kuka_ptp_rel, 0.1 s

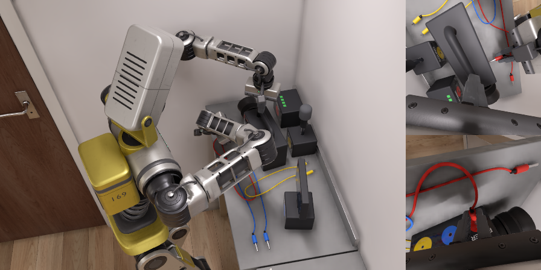R joints 91 -7 -113 98 -128 73 -50, 411 117 911, 56 11 -82, 15 96 24, 12. L joints 100 20 -94 78 -80 92 -80, 498 74 1046, -2 0 -100, -67 74 2, 0. Torso joints 441. Base. Camera -77 -821 2186, 23 60 -77, 89 -44 -8

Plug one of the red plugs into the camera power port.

R: PTP_REL {A1 0.03, A2 0.34, A3 -0.05, A4 -0.71, A5 0.15, A6 -0.66, A7 -0.84}
R: GRIP(0.0)
